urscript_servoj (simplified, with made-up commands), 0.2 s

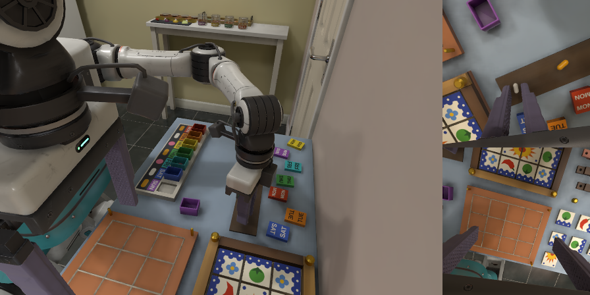R joints 123 52 -82 118 -55 109 -107, 318 -209 224, 0 0 -100, 0 -100 0, 128. L joints 91 10 -86 78 -90 95 48, 490 6 34, 0 0 -100, 34 94 0, 18. Torso joints 236. Base. Camera 474 -357 504, -9 78 -62, 99 14 3
right: servoj([2.1489, 0.9050, -1.4361, 2.0556, -0.9518, 1.8959, -1.8616])
right: rq_move(0)
left: servoj([1.5930, 0.1710, -1.4975, 1.3527, -1.5664, 1.6530, 0.8370])
left: rq_move(220)
set_torso([0.236])
set_base([0.000, 0.000, 0.0000])

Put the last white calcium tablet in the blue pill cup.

right: servoj([2.1367, 0.9127, -1.4424, 2.0725, -0.9646, 1.8819, -1.8608])
left: servoj([1.5641, 0.1737, -1.5160, 1.3606, -1.5883, 1.6241, 0.8396])
set_torso([0.243])
set_base([0.000, 0.000, 0.0001])
